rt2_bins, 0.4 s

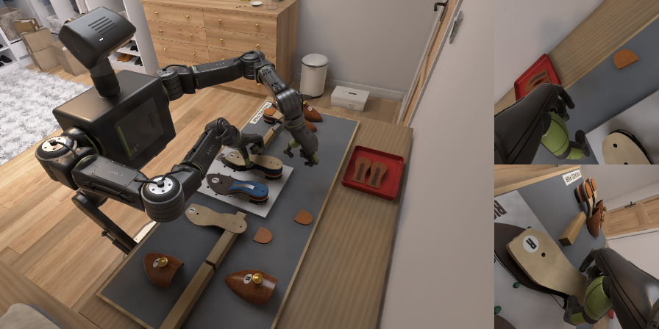R 400 200 68, 45 -1 -89, 0 100 -1, 29, tips 16 17 108, 16 78 108, 7 45 63, -10 43 56, -22 42 51. L 542 233 92, -24 1 -97, -97 1 24, 27, tips 16 -18 106, 16 -76 108, 6 -44 74, -9 -40 66, -22 -39 59. Base. Camera 757 -474 775, -37 62 -69, 88 47 -5

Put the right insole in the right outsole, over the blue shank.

0 128 129 121 129 126 128 217 128 128 128 128 128 128 128 128 128 128 128 128 128 128 128 128 128 128 128 128 128 185 128 128 128 128 128 128 128 128 128 128 128 128 128 128 128 128 128 128
